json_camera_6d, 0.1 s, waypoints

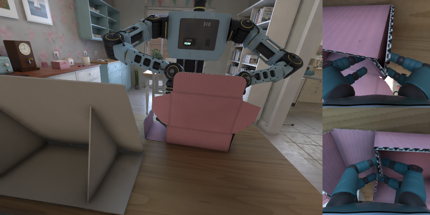R 34 82 592, -8 98 18, 99 10 -9, 0, tips 18 2 124, 19 15 119, -19 7 117, -19 -7 116. L 229 92 543, -39 90 -19, 92 36 -17, 36, tips 19 26 110, 19 -26 110, -19 -27 111, -19 26 110. Base. Camera 323, 5 -92 -38
{"right": {"position": [0.034, 0.082, 0.592], "rotation": [0.105, -0.171, 0.980, 0.991, 0.097, -0.089], "gripper": 0.000, "thumb": [0.018, 0.002, 0.124], "index": [0.019, 0.015, 0.119], "middle": [-0.019, 0.007, 0.117], "ring": [-0.019, -0.007, 0.116]}, "left": {"position": [0.229, 0.092, 0.543], "rotation": [0.086, 0.241, 0.967, 0.916, 0.362, -0.171], "gripper": 0.036, "thumb": [0.019, 0.026, 0.110], "index": [0.019, -0.026, 0.110], "middle": [-0.019, -0.027, 0.111], "ring": [-0.019, 0.026, 0.110]}, "base": [0.000, 0.000, 0.000]}

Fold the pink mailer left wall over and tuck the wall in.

{"right": {"position": [0.035, 0.083, 0.591], "rotation": [0.108, -0.179, 0.978, 0.992, 0.087, -0.094], "gripper": 0.000, "thumb": [0.019, 0.020, 0.109], "index": [0.019, 0.000, 0.112], "middle": [-0.019, -0.002, 0.111], "ring": [-0.019, 0.002, 0.111]}, "left": {"position": [0.228, 0.094, 0.542], "rotation": [0.081, 0.240, 0.967, 0.918, 0.360, -0.167], "gripper": 0.036, "thumb": [0.019, 0.027, 0.111], "index": [0.019, -0.027, 0.112], "middle": [-0.019, -0.026, 0.111], "ring": [-0.019, 0.026, 0.110]}, "base": [0.000, 0.000, -0.001]}
